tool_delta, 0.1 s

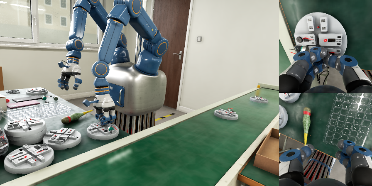R -343 227 975, 1 93 -38, -89 18 42, 50, tips 0 -37 116, 15 36 117, -15 36 117. L -122 321 766, 15 98 -14, -71 20 67, 0, tips 0 7 107, 16 -6 110, -15 -6 111. Camera 360, 2 24 97, 100 -8 0

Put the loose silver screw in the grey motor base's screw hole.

R500500500500500500501t500500500i500500500m500500500 L501500501t500506501i499494499m500494499
